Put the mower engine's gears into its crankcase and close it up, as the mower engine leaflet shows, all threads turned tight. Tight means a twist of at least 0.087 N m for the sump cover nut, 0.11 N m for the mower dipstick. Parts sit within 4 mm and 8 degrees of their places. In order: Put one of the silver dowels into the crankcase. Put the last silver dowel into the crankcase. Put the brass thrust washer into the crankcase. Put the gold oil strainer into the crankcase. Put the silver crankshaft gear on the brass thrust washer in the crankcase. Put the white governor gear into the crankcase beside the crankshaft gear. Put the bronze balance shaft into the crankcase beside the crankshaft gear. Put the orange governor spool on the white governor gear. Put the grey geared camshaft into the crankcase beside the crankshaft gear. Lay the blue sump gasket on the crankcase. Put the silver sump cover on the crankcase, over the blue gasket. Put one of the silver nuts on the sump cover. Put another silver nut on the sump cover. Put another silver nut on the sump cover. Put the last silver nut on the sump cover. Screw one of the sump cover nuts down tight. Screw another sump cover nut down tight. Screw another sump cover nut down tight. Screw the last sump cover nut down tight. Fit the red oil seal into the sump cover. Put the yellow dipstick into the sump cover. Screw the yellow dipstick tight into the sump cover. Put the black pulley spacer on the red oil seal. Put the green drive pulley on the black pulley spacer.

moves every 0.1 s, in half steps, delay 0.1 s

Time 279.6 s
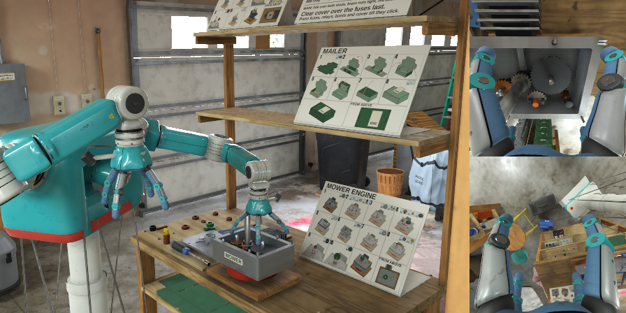C512 R445574494500600500532500595126t500427623i572500623m500572623r428500623e389550460 L518644621499600501600501493126t500590611i590500612m500411612r410500612e484582684

L498500502
hold
hold
L498466500t500497503i495500503m500505504r505500504
L498434502
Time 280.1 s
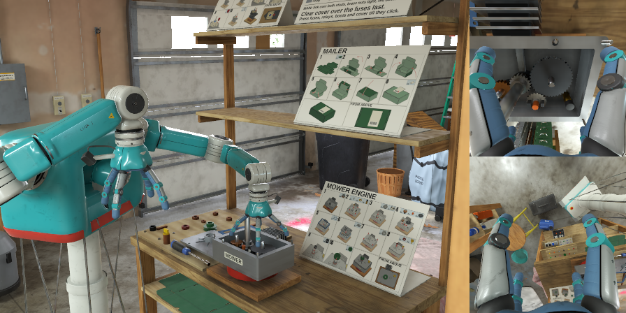C512 R445574494500600500532500595126t500427623i572500623m500572623r428500623e389550460 L518645621499600500600501493126t500590611i590500612m500411612r410500612e484583684

L499406504t500496504i495500504
L499396516t500495503i496500503m500503502r504500502
L502412551i494500504m500507504r507500504
L504440587i498500501m500501501r502500501
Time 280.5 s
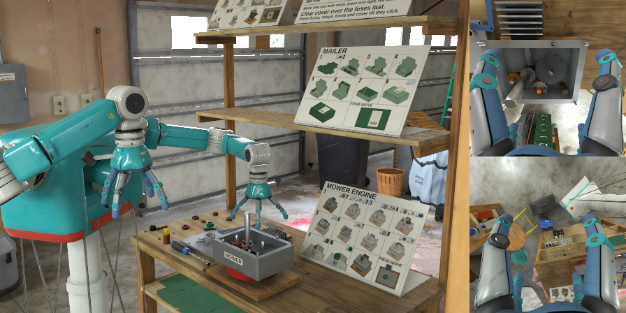C512 R445574494500600500532500595126t500427623i572500623m500572623r428500623e389550460 L518627622500600500600500493126t500586615i586500615m500415616r415500615e485574687

L505470611t500495503i492500504m500509504r508500504
L506490619t500489506i483500507m500517507r516500507
L504508620t500501500i502500499m500498499r498500499
L501518616
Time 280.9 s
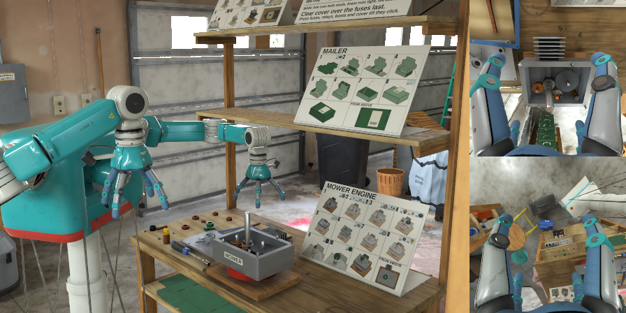C512 R445574494500600500532500595126t500427623i572500623m500572623r428500623e389550460 L519619644500600500600500493126t500580618i578500619m500423620r423500619e479568704

L494536609
L489552604
L484564601
L483568597
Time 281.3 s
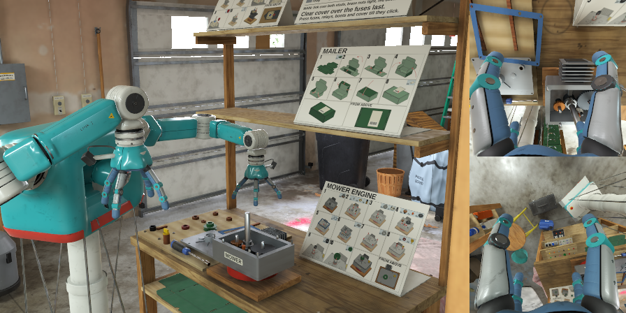C512 R445574494500600500532500595126t500427623i572500623m500572623r428500623e389550460 L518627669500600500600501493126t500584616i583500617m500417617r418500617e467566720

L483568595
L484570593
L487578586
L493588573500498500500
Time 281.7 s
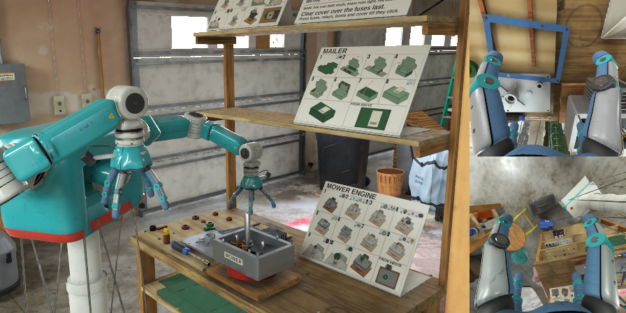C512 R445574494500600500532500595126t500427623i572500623m500572623r428500623e389550460 L514643690500600500600500492126t500584616i584500616m500417617r417500617e458567729

L499594553
L504592532
L506572519
L504548511
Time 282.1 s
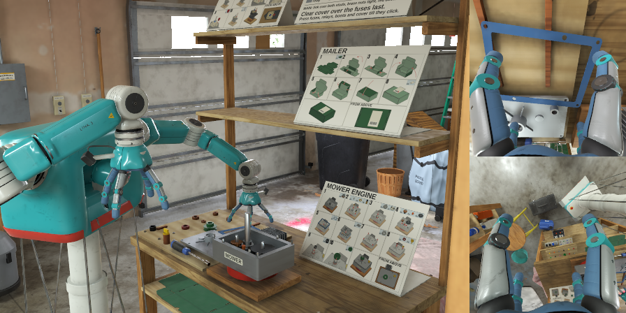C512 R445574494500600500532500595126t500427623i572500623m500572623r428500623e389550460 L513663702499600500600501493126t500584616i584500616m500417617r417500617e456575729

L503522504
hold
L498498500
hold
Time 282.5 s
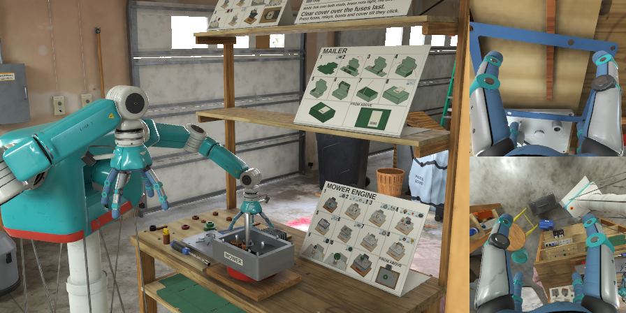C512 R445574494500600500532500595126t500427623i572500623m500572623r428500623e389550460 L514670704499600500600501493126t500584616i584500616m500417617r417500617e457580728

L500500500500502500500
L507508493498510500500
L514520487498516500500
L514530487500516500500
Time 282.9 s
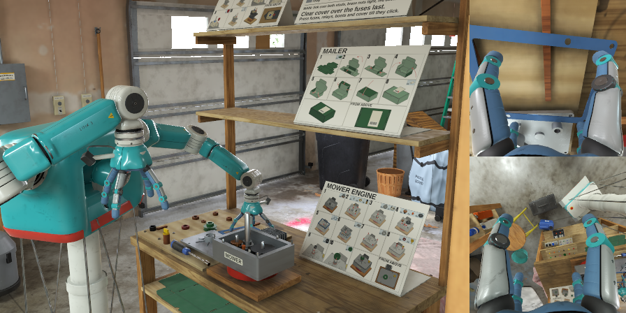C512 R445574494500600500532500595126t500427623i572500623m500572623r428500623e389550460 L515672703499600500599501488126t500584616i584500616m500417617r417500617e457581727

L508534490500512498500
L503530495500506498500
L498524500
hold
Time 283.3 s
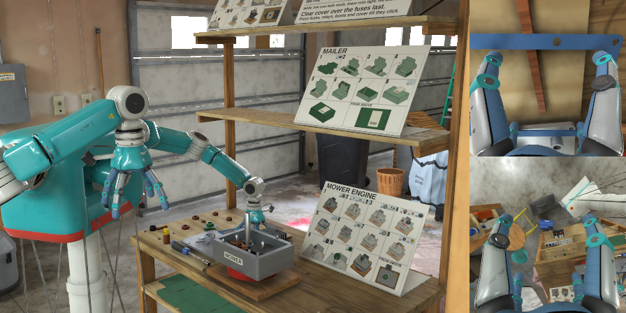C512 R445574494500600500532500595126t500427623i572500623m500572623r428500623e389550460 L517679701500600500598500481126t500584616i584500616m500417617r417500617e460586723

L500502500
hold
hold
Lt500504497i504500497m500495497r495500497
L500500502t500510492i511500493m500489492r488500492
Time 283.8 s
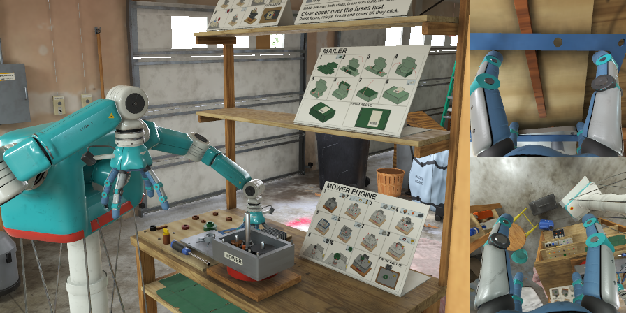C512 R445574494500600500532500595126t500427623i572500623m500572623r428500623e389550460 L517681701500600500598500481126t500584616i584500616m500417617r417500617e460588722

Lt500510492
L500502500
L502502502i506500495m500494495
Lt500506495m500493494r493500494
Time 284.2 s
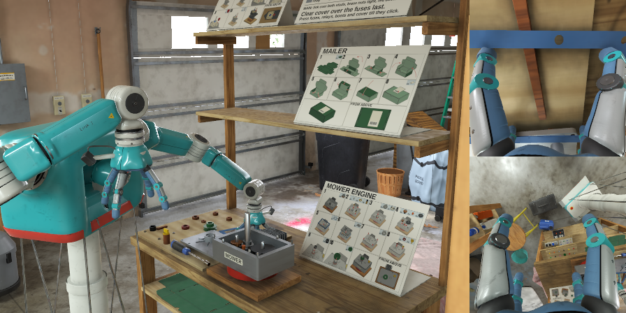C512 R445574494500600500532500595126t500427623i572500623m500572623r428500623e389550460 L517682701500600500598500481126t500589612i590500613m500410613r411500613e460588722

L500500502t500507494i507500494m500493494r492500493
L500500502t500506495i503500497m500496497r493500494
L500500500t500507495m500497498r492500493
Lt500507495i501500499r491500493
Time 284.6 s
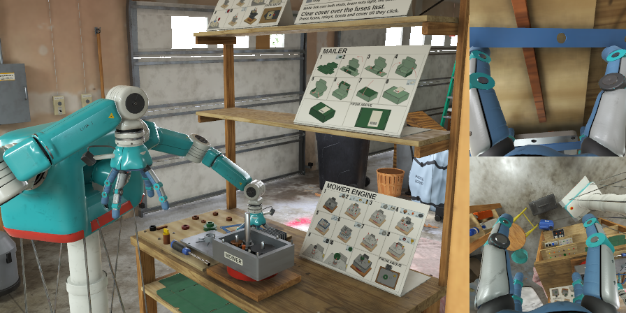C512 R445574494500600500532500595126t500427623i572500623m500572623r428500623e389550460 L518682702500600500598500481126t500591610i595500609m500407610r409500612e460589722

Lt500508494i501500499r491500492
Lr490500492
L498496502t500509493i501500500r490500492
L500492508500498500500t500509492r490500491
L497490515500496500500t500510492
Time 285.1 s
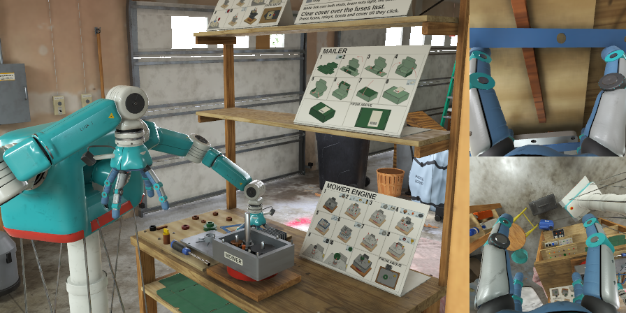C512 R445574494500600500532500595126t500427623i572500623m500572623r428500623e389550460 L518682702500600500598500481126t500592610i595500609m500405609r406500610e460589722

L493492524500492500500t500503497i496500503m500504503r495500495
L487494527500490500500t500495503i488500508m500512508r505500504
L484496530500490500500t500488507i478500513m500522513r515500510
L483500528500490500500t500485508i475500512m500525512r519500512
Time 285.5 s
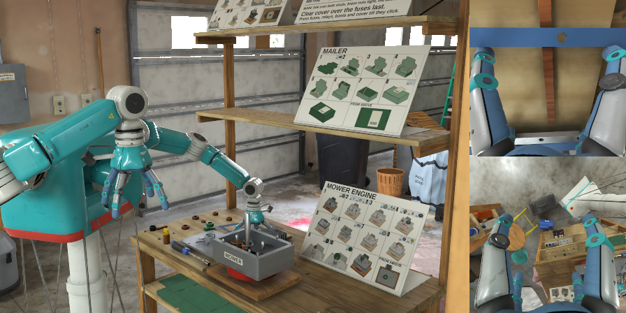C512 R445574494500600500532500595126t500427623i572500623m500572623r428500623e389550460 L516681707500600500599500488126t500591610i589500613m500411613r407500611e459587724

L486504523500492500500t500491505i486500507m500514507r516500508
L489510515500494500500t500511493i517500488m500483488r487500489
L490512510i523500484m500476484r484500487
L493512507i525500481m500474481r480500482
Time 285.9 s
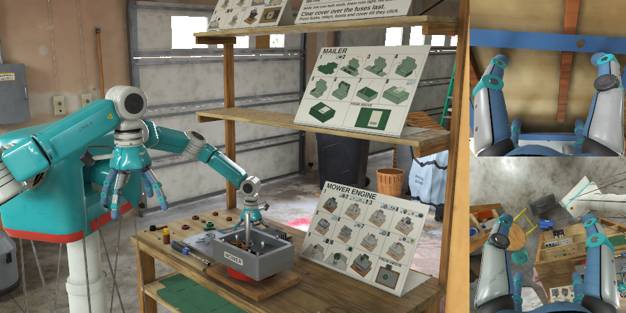C512 R445574494501600500532500595126t500427623i572500623m500572623r428500623e389550460 L514681711500600500600500493126t500586614i583500617m500418617r416500617e457586726

Li513500489m500487489r487500487
Lt500503498i504500497m500496497r491500492
Lt500504497i501500499m500500499r490500491
Lt500505496m500501500r489500490
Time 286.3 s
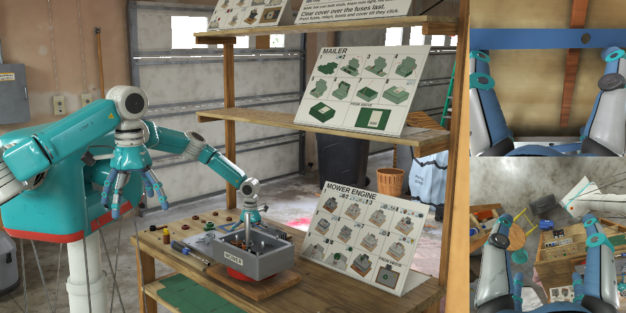C512 R445574494500600500532500595126t500427623i572500623m500572623r428500623e389550460 L513682711500600500600500493126t500591611i596500608m500404608r409500611e456587726

Li499500501m500501501
L498494500498500502500t500506495r489500490
L498492500495500507500t500507495
L500490502490500512500t500507494r488500489
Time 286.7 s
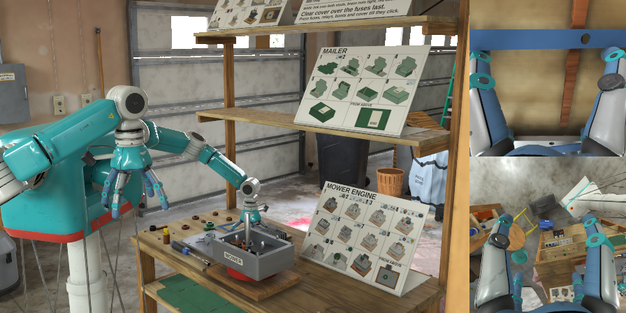C512 R445574494500600500532500595126t500427623i572500623m500572623r428500623e389550460 L513682711498600499600502493126t500591610i595500609m500405609r408500611e456587726

L502488502488500513500t500508493r488500489
L500490500492500510500t500509493r489500489
Lt500509493
Lt500509493r491500489
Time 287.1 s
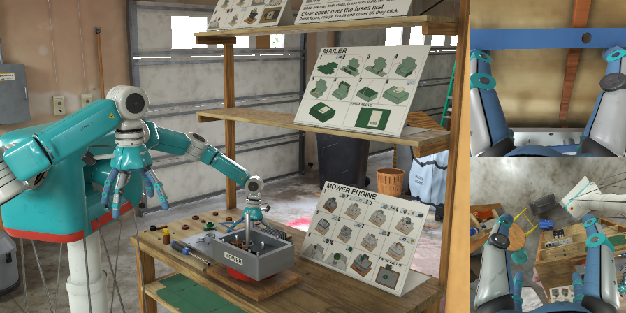C512 R445574494500600500532500595126t500427623i572500623m500572623r428500623e389550460 L513680711490599492599509493126t500592609i595500609m500405609r403500608e458588724

hold
L500498500t500510491i502500498m500498498r491500488
L500496500496500503500t500515486i506500495m500494495r487500484
L500492500492500510500t500516484r487500482
L500490502490500512500m500495495r487500484
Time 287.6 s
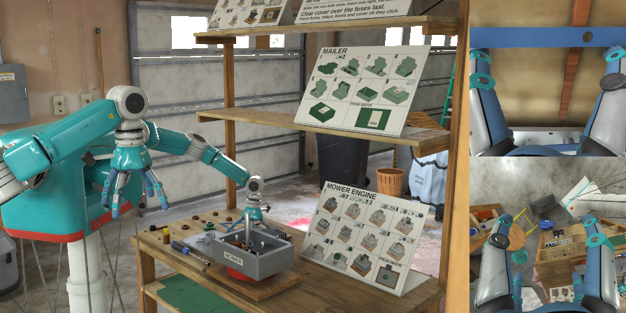C512 R445574494500600500532500595126t500427623i572500623m500572623r428500623e389550460 L513680711490599491599510493126t500594609i597500607m500404608r404500608e458588724

L500490502490502512500t500502498m500499499r499500499
L500492502492502510500t500498503i495500505m500505505r504500505
L500494500493500507500t500492507i488500511m500512510r510500511
L500494500495500505500t500499502i501500499m500497497r501500502
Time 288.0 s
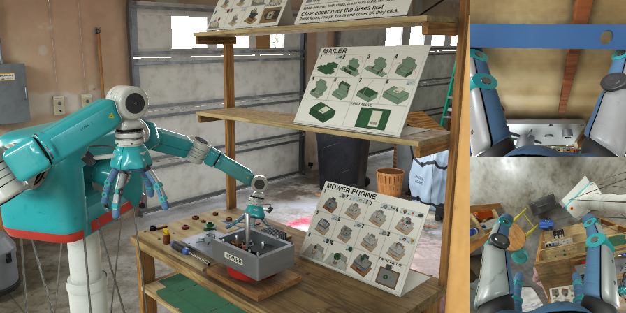C512 R445574494500600500532500595126t500427623i572500623m500572623r428500623e389550460 L513679711481597484598518491126t500602602i600500604m500401606r396500601e461590720

L500494500495500505500t500496503i496500503m500502501r507500506
Lt500492506i488500509m500508505r513500510
L498498502t500487509i481500513m500516511r519500514
Lt500492506i486500510m500512508r514500510
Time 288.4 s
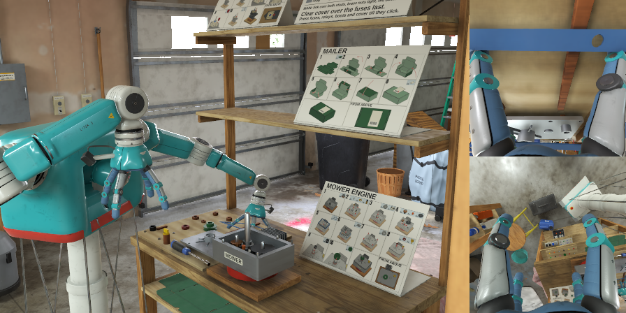C512 R445574494500600500532500595126t500427623i572500623m500572623r428500623e389550460 L514678711478596481597521491126t500596609i595500609m500407611r405500609e462591718

Lt500501499i498500502m500498499r499500500
Lt500510492i509500492m500484488r485500489
Lt500510491i510500491m500483487r484500487
hold
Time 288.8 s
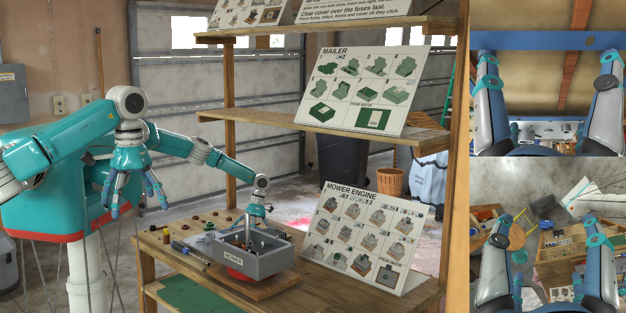C512 R445574494500600500532500595126t500427623i572500623m500572623r428500623e389550460 L514678711478596482597521491126t500592611i592500612m500412615r411500615e462591718

Lt500503496i506500493m500494494r494500494
Lt500502499i506500493
Li506500493
Li506500493m500499499
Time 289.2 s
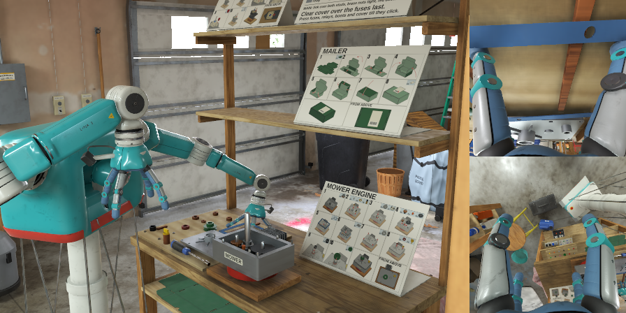C512 R445574494500600500532500595126t500427623i572500623m500572623r428500623e389550460 L514678711478596481597521491126t500598605i597500608m500400605r401500605e462591718

Li504500496
Li502500498
hold
hold
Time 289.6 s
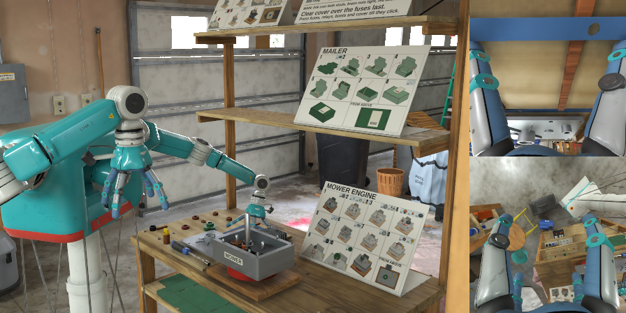C512 R445574494500600500532500595126t500427623i572500623m500572623r428500623e389550460 L513678711478596481597521491126t500601604i600500605m500400605r400500605e462592718

L503476504504500497500t500497501i498500502m500502501r506500504
L506456507507500493500t500489508i490500508m500510507r513500510
L516456517510498488500i489500507m500510507r513500509
L524470526512498487500t500489508i490500507m500513509r512500509
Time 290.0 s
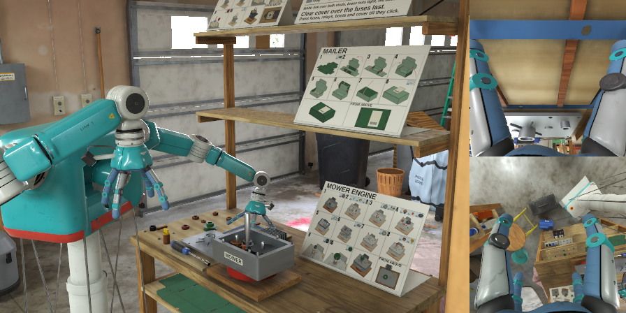C512 R446574494500600500532500595126t500427623i572500623m500572623r428500623e389550460 L515674712480597484598519491126t500597607i598500606m500403607r406500609e461588721

L533486530511500485500t500493505i490500507m500512509r510500507
L537498533511500485500t500493505i488500508m500511508r513500508
L536502535511500485500t500487508i488500508m500513508r515500507
L535504534512500487500t500488507i486500507m500515506r514500504
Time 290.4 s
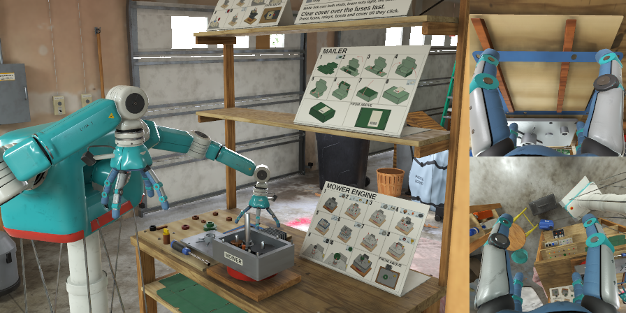C512 R445574494500600500532500595126t500427623i572500623m500572623r428500623e389550460 L521671719490599492599509493126t500586615i585500616m500416617r419500619e462585722

L531504532510500490500t500489506i487500505m500514504r512500502
L528502527506498491500t500492503i488500503m500511502r513500501
L515502515t500493501i489500501m500513500r513500500
L505498505502500498500t500494500i487500500m500512500r512500500
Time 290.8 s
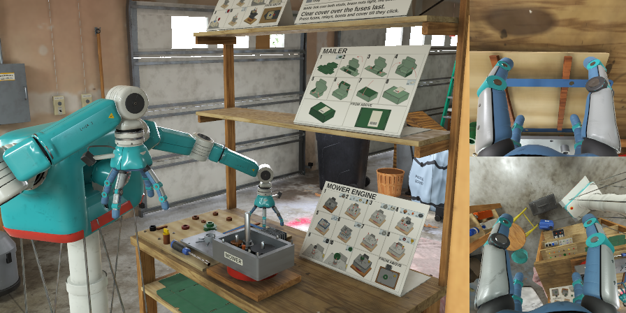C512 R445574494500600500532500595126t500427623i572500623m500572623r428500623e389550460 L529672726498600499600502494126t500572623i570500623m500432623r435500623e465587718

Lt500494500i488500500m500512500r512500500
Lt500489500i488500500m500512500r512500500
Lt500489500i488500500m500512500r512500500
Lt500490500i488500500m500512500r512500500
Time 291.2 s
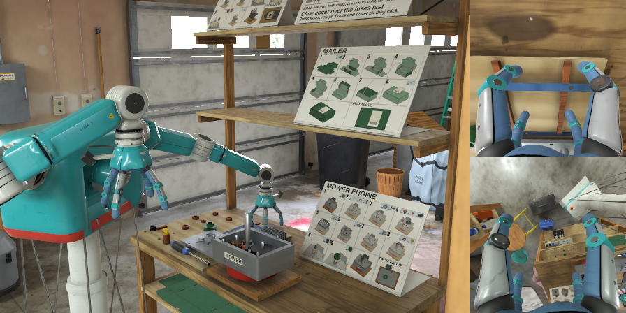C512 R445574494500600500532500595126t500427623i572500623m500572623r428500623e389550460 L529672727499600500600501494104t500564623i556500623m500446623r449500623e465588717

Lt500491500i488500500m500512500r512500500
Lt500491500i488500500m500512500r512500500
Lt500490500i488500500m500512500r512500500
Lt500490500i488500500m500512500r512500500
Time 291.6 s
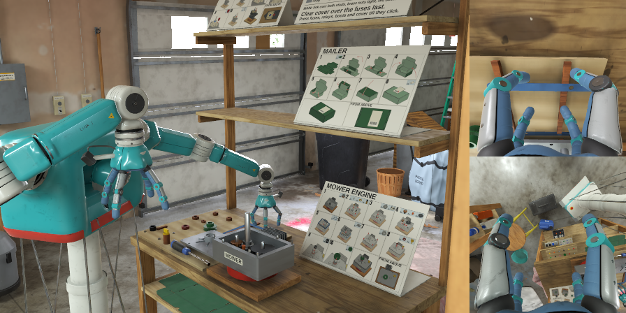C512 R445574494500600500532500595126t500427623i572500623m500572623r428500623e389550460 L529672727499600500600501494078t500551623i542500623m500460623r463500623e465588717

Lt500490500i488500500m500512500r505500500
Lt500488500i489500500m500505500r505500500
Lt500488500i495500500m500505500r503500500
Lt500488500i495500500m500503500r503500500
